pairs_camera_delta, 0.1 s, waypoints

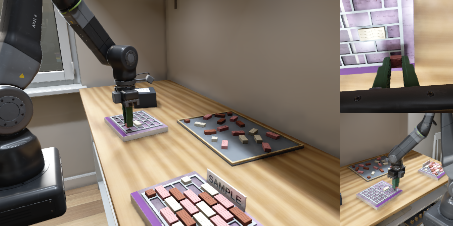R -146 32 879, 2 95 33, 50 27 -82, 17. Base. Camera 370, -2 -95 -32

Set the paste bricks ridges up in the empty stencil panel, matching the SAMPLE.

position x=+0 y=+13 z=+5 grip=-17 | base forward=+0 left=+0 turn_left=+0.0
